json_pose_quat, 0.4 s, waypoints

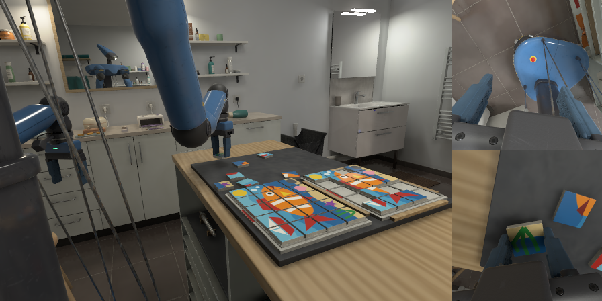R 546 -195 919, 0 0 -100, -44 -90 0, 47. L 235 217 911, 0 0 -100, 0 -100 0, 94. Base. Camera -368 -460 1172, 93 25 -25, 25 -97 -6
{"right": {"position": [0.546, -0.195, 0.919], "rotation": [0.001, 0.974, -0.225, 0.001], "gripper": 0.047}, "left": {"position": [0.235, 0.217, 0.911], "rotation": [0.002, 1.000, -0.001, 0.000], "gripper": 0.094}, "base": [0.000, 0.000, 0.000]}

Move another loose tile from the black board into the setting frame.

{"right": {"position": [0.494, -0.326, 0.928], "rotation": [0.011, 0.960, -0.279, 0.017], "gripper": 0.036}}
